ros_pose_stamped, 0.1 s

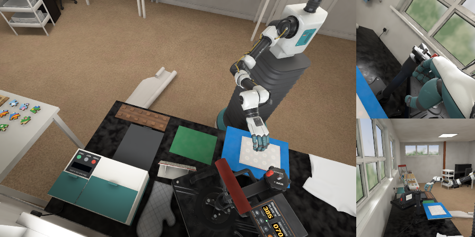R 580 -570 348, 43 -2 -90, 90 -4 43, 47, tips 15 16 124, 21 77 125, 4 78 125, -12 78 122, -28 80 109. Base. Camera 837 -1079 1124, -53 20 -83, 29 96 4
pose: {position: {x: 0.5801, y: -0.5697, z: 0.3485}, orientation: {x: 0.704, y: 0.676, z: 0.152, w: 0.157}}
gripper: {position: 0.0468}
thumb: {thumb_x: 0.0153, thumb_y: 0.0157, thumb_z: 0.1242}
index: {index_x: 0.0213, index_y: 0.0775, index_z: 0.1251}
middle: {middle_x: 0.0040, middle_y: 0.0775, middle_z: 0.1251}
ring: {ring_x: -0.0125, ring_y: 0.0776, ring_z: 0.1219}
little: {little_x: -0.0279, little_y: 0.0801, little_z: 0.1088}
base: {forward: 0.0000, left: 0.0000, turn_left: 0.000}

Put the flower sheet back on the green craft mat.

pose: {position: {x: 0.5861, y: -0.5726, z: 0.3432}, orientation: {x: 0.705, y: 0.676, z: 0.151, w: 0.151}}
gripper: {position: 0.0469}
thumb: {thumb_x: 0.0151, thumb_y: 0.0151, thumb_z: 0.1241}
index: {index_x: 0.0214, index_y: 0.0773, index_z: 0.1249}
middle: {middle_x: 0.0041, middle_y: 0.0775, middle_z: 0.1248}
ring: {ring_x: -0.0128, ring_y: 0.0775, ring_z: 0.1218}
little: {little_x: -0.0285, little_y: 0.0793, little_z: 0.1092}
base: {forward: 0.0018, left: -0.0010, turn_left: -0.001}
